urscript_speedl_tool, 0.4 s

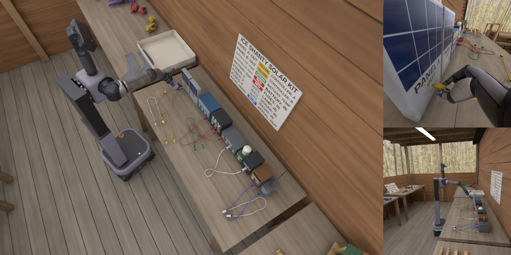R -65 1490 1292, 62 73 28, 41 0 -91, 3, tips 14 28 104, 13 49 105, 6 38 53, -8 36 47. Base. Camera 2340, 1 86 52, 100 -1 0

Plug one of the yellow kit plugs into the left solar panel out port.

speedl(in_tool([0.019, -0.004, 0.014, 0.00, 0.00, 0.00]), a=5)
rq_move(255)
set_thumb([0.000, 0.013, -0.006])
set_index([0.003, -0.014, -0.006])
set_middle([0.000, 0.000, 0.000])
set_ring([0.000, 0.000, 0.000])
set_base([0.000, 0.000, 0.000])
